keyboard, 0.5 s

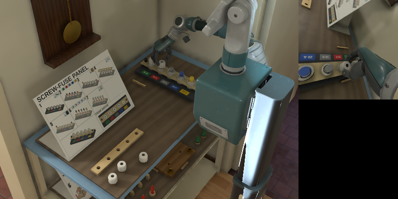R 63 1206 1613, -1 100 -1, -95 -1 -30, 30, tips 16 24 125, 24 69 126, 6 69 126, -10 40 66, -21 38 59. Base. Camera 1309, 0 67 74, 100 0 0

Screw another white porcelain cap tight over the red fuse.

> d1 f1 e36 x18 thumb 2 15 -5 index 0 -7 -2 middle -1 -8 -2 ring 0 0 -5 little 1 0 -6
